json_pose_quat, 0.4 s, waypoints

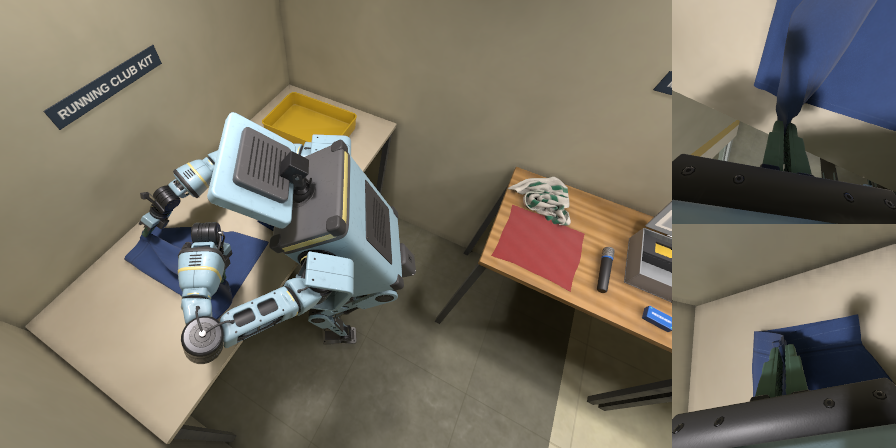R 773 -24 79, 61 28 -74, -18 -86 -47, 6. L 406 189 159, 2 22 -98, -35 -91 -21, 4. Base. Camera 1 654 1204, 2 -55 -83, -100 -4 0
{"right": {"position": [0.773, -0.024, 0.079], "rotation": [0.204, -0.919, 0.165, -0.295], "gripper": 0.006}, "left": {"position": [0.406, 0.189, 0.159], "rotation": [0.110, -0.978, 0.176, 0.010], "gripper": 0.004}, "base": [0.000, 0.000, 0.000]}

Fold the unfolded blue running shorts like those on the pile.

{"right": {"position": [0.776, -0.028, 0.078], "rotation": [0.208, -0.918, 0.165, -0.296], "gripper": 0.007}, "left": {"position": [0.396, 0.155, 0.158], "rotation": [0.127, -0.976, 0.175, 0.007], "gripper": 0.000}}
